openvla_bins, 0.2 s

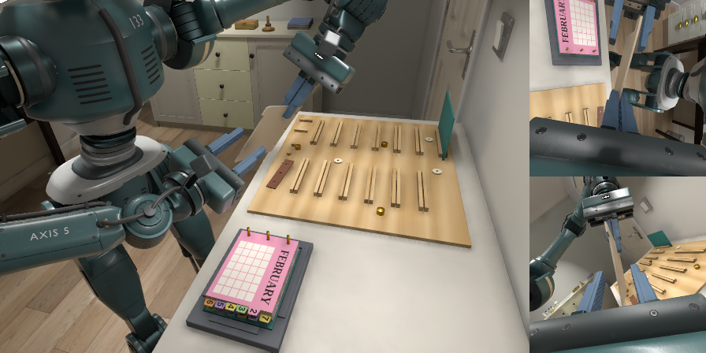R -29 -53 599, 62 -54 56, 74 63 -21, 40. L 40 -119 646, -54 75 39, -74 -64 20, 1. Base. Camera 521, -6 -83 -56

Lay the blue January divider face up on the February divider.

128 128 127 128 128 128 0 128 128 128 128 128 128 1 128 128 128
